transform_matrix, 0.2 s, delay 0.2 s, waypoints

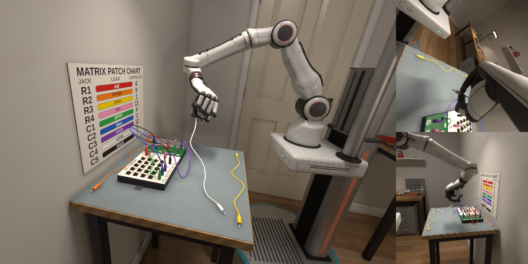R 582 80 177, 20 32 -93, -75 65 6, 0, tips 25 53 154, 26 76 155, 9 64 89, -14 60 80, -31 59 72. Base. Camera 587 861 413, 0 -94 -34, -100 -3 9
matrix: -0.625 -0.754 0.199 0.582 -0.688 0.654 0.316 0.080 -0.368 0.061 -0.928 0.177; gripper: 0.000; thumb: 0.025 0.053 0.154; index: 0.026 0.076 0.155; middle: 0.009 0.064 0.089; ring: -0.014 0.060 0.080; little: -0.031 0.059 0.072
base: 0.000 0.000 0.000

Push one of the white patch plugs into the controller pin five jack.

matrix: -0.584 -0.620 0.525 0.654 -0.419 0.783 0.459 0.103 -0.696 0.048 -0.717 0.194; thumb: 0.028 0.075 0.141; index: 0.031 0.056 0.143; middle: 0.009 0.063 0.089; ring: -0.015 0.060 0.079; little: -0.030 0.059 0.073
